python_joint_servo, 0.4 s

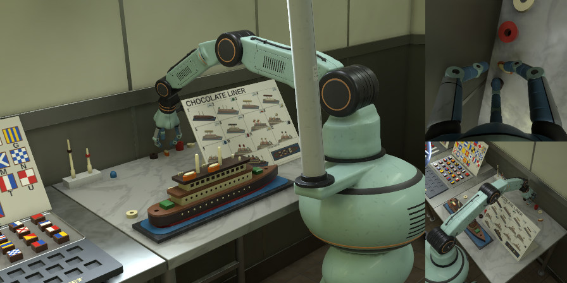R joints -7 64 50 -15 38 -145, 761 61 873, 39 -10 -91, -87 28 -40, 32, tips 0 -24 147, 21 12 146, -21 12 146. Torso joints 304. Base. Camera -776 1048 1430, 75 -59 -30, -63 -77 -6
arm.servo_j([-0.127, 1.124, 0.873, -0.260, 0.669, -2.533])
arm.gripper.move(0.032)
arm.move_thumb(0.000, -0.024, 0.147)
arm.move_index(0.021, 0.012, 0.146)
arm.move_middle(-0.021, 0.012, 0.146)
torso.move(0.304)
base.move(0.000, 0.000, 0.000)

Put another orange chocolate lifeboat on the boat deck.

arm.servo_j([-0.127, 1.127, 0.900, -0.276, 0.631, -2.525])
arm.gripper.move(0.033)
arm.move_thumb(0.000, -0.025, 0.147)
arm.move_index(0.021, 0.012, 0.147)
arm.move_middle(-0.021, 0.012, 0.147)
